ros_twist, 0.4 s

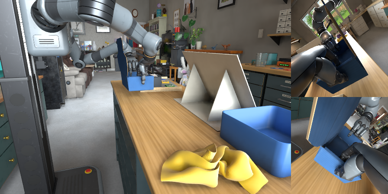R 469 -135 914, 1 0 -100, -2 100 0, 4, tips 16 38 123, 25 58 124, 6 58 124, -13 57 121. L 463 69 918, 1 -36 -93, -3 93 -36, 5, tips 22 -25 125, 24 -49 120, 6 -45 74, -13 -40 67. Base. Camera 186 -1040 1096, 30 91 -27, 95 -32 -1

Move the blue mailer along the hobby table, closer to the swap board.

right_twist: {linear: {x: 0.000, y: 0.002, z: 0.002}, angular: {x: 0.00, y: 0.00, z: 0.00}}
right_gripper: {position: 0.000}
right_thumb: {thumb_x: 0.000, thumb_y: 0.000, thumb_z: 0.000}
right_index: {index_x: 0.000, index_y: 0.000, index_z: 0.000}
right_middle: {middle_x: 0.000, middle_y: 0.000, middle_z: 0.000}
right_ring: {ring_x: 0.000, ring_y: 0.000, ring_z: 0.000}
left_twist: {linear: {x: -0.001, y: 0.002, z: 0.001}, angular: {x: 0.00, y: 0.00, z: 0.00}}
left_gripper: {position: 0.000}
left_thumb: {thumb_x: 0.000, thumb_y: 0.000, thumb_z: 0.000}
left_index: {index_x: 0.000, index_y: 0.000, index_z: 0.000}
left_middle: {middle_x: 0.000, middle_y: 0.000, middle_z: 0.000}
left_ring: {ring_x: 0.000, ring_y: 0.000, ring_z: 0.000}
cmd_vel: {linear: {x: 0.000, y: 0.000}, angular: {z: -0.150}}
